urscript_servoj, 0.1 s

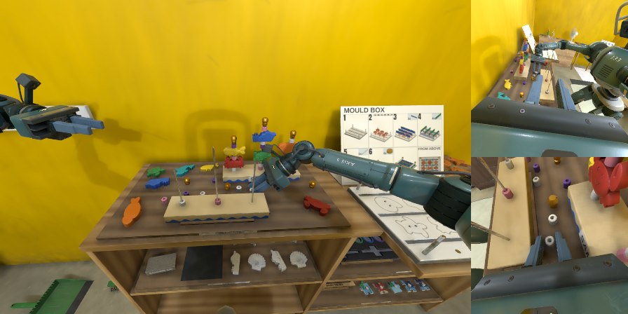R joints 81 42 -87 83 -56 58 -63, 529 -87 30, 0 73 -68, 100 0 1, 24. L joints 102 55 -98 47 -4 105 -86, 509 332 272, -10 -98 -15, -99 11 0, 27. Torso joints 278. Base. Camera 119 -5 410, 86 -4 -52, -5 -100 0
servoj([1.4107, 0.7337, -1.5231, 1.4511, -0.9733, 1.0097, -1.0966]) # right
rq_move(199) # right
servoj([1.7799, 0.9680, -1.7082, 0.8253, -0.0671, 1.8369, -1.5051]) # left
rq_move(192) # left
set_torso([0.278])
set_base([0.000, 0.000, 0.0000])

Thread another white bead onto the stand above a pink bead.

rq_move(204) # right
